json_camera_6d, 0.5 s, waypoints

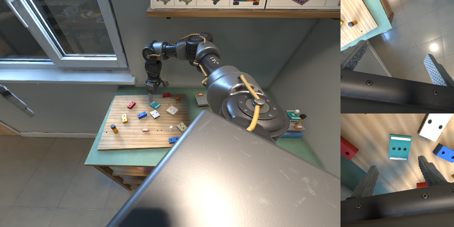R -106 -112 832, -8 67 74, -33 68 -66, 76. L -404 33 299, 0 64 77, -62 61 -50, 110. Base. Head -52 50. Camera 663, 0 -64 -77
{"right": {"position": [-0.106, -0.112, 0.832], "rotation": [0.939, 0.301, -0.166, -0.333, 0.678, -0.656], "gripper": 0.076}, "left": {"position": [-0.404, 0.033, 0.299], "rotation": [0.788, 0.474, -0.392, -0.616, 0.606, -0.504], "gripper": 0.110}, "base": [0.000, 0.000, 0.000], "head": [-0.908, 0.878]}

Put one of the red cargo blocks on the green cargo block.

{"right": {"position": [-0.264, -0.082, 0.840], "rotation": [0.896, 0.342, -0.284, -0.444, 0.691, -0.570], "gripper": 0.076}, "left": {"position": [-0.404, 0.033, 0.300], "rotation": [0.788, 0.474, -0.393, -0.616, 0.607, -0.503], "gripper": 0.110}, "base": [0.000, 0.000, 0.000], "head": [-0.907, 0.878]}
